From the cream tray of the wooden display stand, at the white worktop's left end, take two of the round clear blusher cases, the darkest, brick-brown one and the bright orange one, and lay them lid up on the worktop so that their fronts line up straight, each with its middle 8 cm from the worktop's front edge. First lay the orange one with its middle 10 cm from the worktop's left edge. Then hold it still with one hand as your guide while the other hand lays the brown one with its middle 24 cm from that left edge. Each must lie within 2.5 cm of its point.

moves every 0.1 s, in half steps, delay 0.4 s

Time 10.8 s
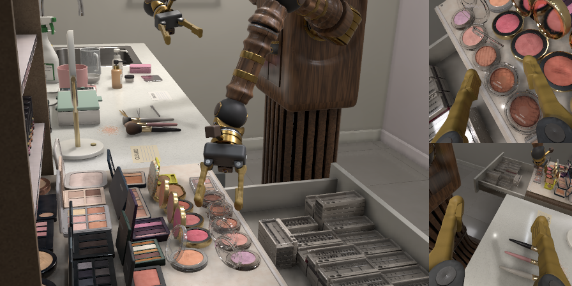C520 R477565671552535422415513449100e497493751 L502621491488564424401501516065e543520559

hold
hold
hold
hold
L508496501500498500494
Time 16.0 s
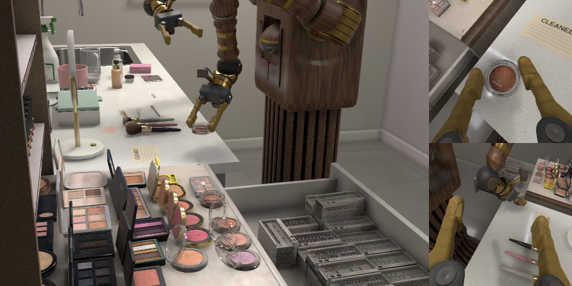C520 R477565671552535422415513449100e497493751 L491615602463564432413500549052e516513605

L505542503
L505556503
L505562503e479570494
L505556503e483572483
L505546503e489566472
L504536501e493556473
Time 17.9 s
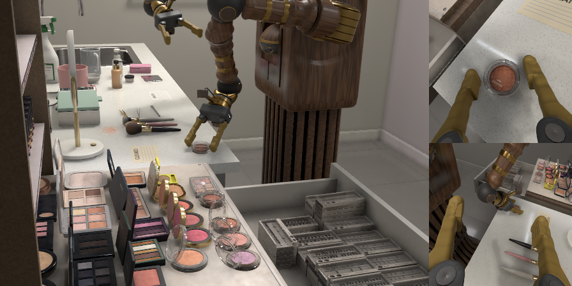C520 R477565671552535422415513449100e497493751 L491630602462564433413500549065e511529602

R502500500500502500468e467574545 L504496501
R504506491500508502500e472558525 L504486501
R506514479500514502500e477542508 L504470501
R511528459503526504500 L504442499
R512540443503536504500 L504418491500498500500
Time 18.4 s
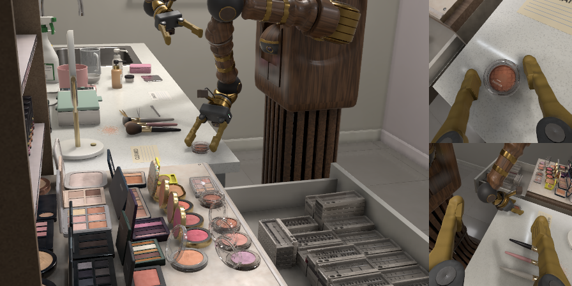C520 R477565671553535422415513449099e494501762 L491630602462564433413500549065e511529602

R516550430503544504500 L507412460502494500500
R515556424503550504500 L509422427502488500500
R516558422503552504500 L513446394502484500500
R518560421505552503500 L516468373502482500500
R521560425505550503500 L516484365502482500500
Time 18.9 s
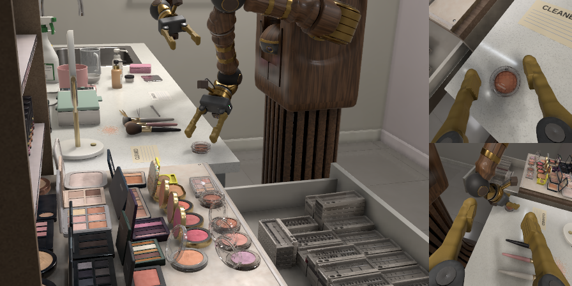C520 R478570663539536415408512463068e492506765 L491619601463564433413500549065e515520599

R523562427507548503500 L516490363502482500500
R520562429507548503500e462714482 L515492361504482499500e559492420
R516562430505550503500e474714458 L517492361504482499500
R515558428503552504500e485690430 L517492357504480499500
R515556426501554506500e495668405 L519492356502480500500
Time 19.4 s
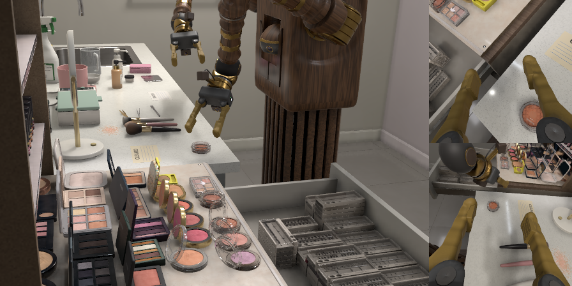C520 R481581648509539408401510495068e485527768 L493612578470565430408500539065e527511581

R515554424501554504500e504648387 L517492357502480500500
R515554424501554504500e512630376 L519492356502482498500
R517556424503552504500e521616368 L519492356502482498500
R519556423503552504500e530600362 L519490356502482500500
R521556423503552506500 L519490356502480500500
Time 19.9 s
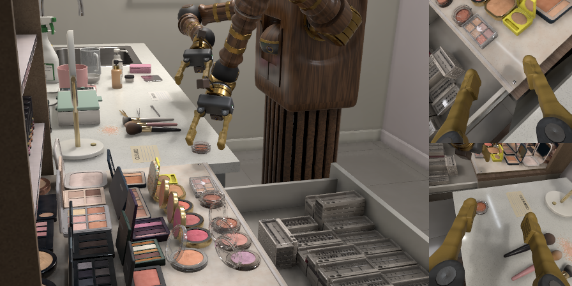C520 R483593634478542412404507527068e482564757 L495611551479567429404499527065e541508567

R523556425503552506500 L519490358502480500500
R523558425503550506500 L518490365502482500500
R523558425503550506500 L516490377502484500500
R523558427503550506500 L515492404502488500500
R524554431503548506500 L512492431500490500500
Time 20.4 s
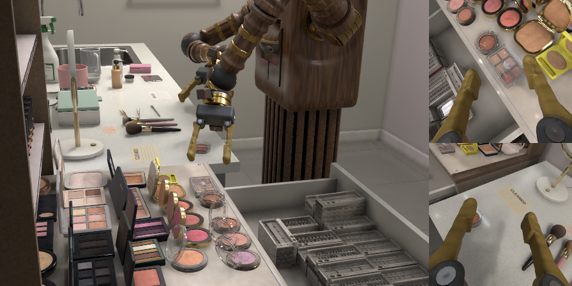C520 R485604620449543425419505558068e488584731 L497610524489569428401500515065e552509558

R520544441503540504500 L511494459
R518534456503530504500
R513520473502518502500
hold
hold
